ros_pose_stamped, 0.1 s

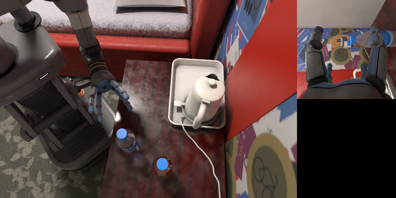R 345 197 249, 96 -28 -8, 14 69 -71, 126, tips 0 -73 123, 72 0 123, 0 72 123, -72 0 123. Camera 609 172 810, -35 21 -91, 62 78 -6
pose: {position: {x: 0.3455, y: 0.1973, z: 0.2491}, orientation: {x: -0.186, y: 0.711, z: -0.350, w: 0.581}}
gripper: {position: 0.1261}
thumb: {thumb_x: 0.0000, thumb_y: -0.0726, thumb_z: 0.1232}
index: {index_x: 0.0725, index_y: 0.0000, index_z: 0.1232}
middle: {middle_x: 0.0000, middle_y: 0.0724, middle_z: 0.1233}
ring: {ring_x: -0.0724, ring_y: 0.0000, ring_z: 0.1233}

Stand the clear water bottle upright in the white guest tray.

pose: {position: {x: 0.3454, y: 0.1973, z: 0.2480}, orientation: {x: -0.186, y: 0.711, z: -0.349, w: 0.581}}
thumb: {thumb_x: 0.0000, thumb_y: -0.0725, thumb_z: 0.1232}
index: {index_x: 0.0723, index_y: 0.0000, index_z: 0.1233}
middle: {middle_x: 0.0000, middle_y: 0.0723, middle_z: 0.1233}
ring: {ring_x: -0.0723, ring_y: 0.0000, ring_z: 0.1233}
